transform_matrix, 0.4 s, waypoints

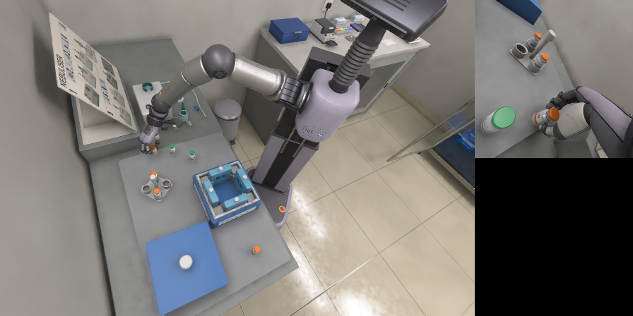R 331 -585 47, 0 0 -100, 96 -27 0, 24, tips 13 20 104, 20 56 106, 5 58 105, -8 34 55. Base. Camera 738 -199 806, -55 -5 -83, -31 94 15
matrix: 0.267 0.964 -0.002 0.331 0.964 -0.267 -0.002 -0.585 -0.003 -0.001 -1.000 0.047; gripper: 0.024; thumb: 0.013 0.020 0.104; index: 0.020 0.056 0.106; middle: 0.005 0.058 0.105; ring: -0.008 0.034 0.055
base: 0.000 0.000 0.000

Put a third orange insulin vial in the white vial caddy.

matrix: 0.267 0.964 -0.002 0.331 0.964 -0.267 -0.003 -0.585 -0.004 -0.001 -1.000 0.042; gripper: 0.003; thumb: 0.013 0.021 0.105; index: 0.019 0.051 0.105; middle: 0.005 0.050 0.105
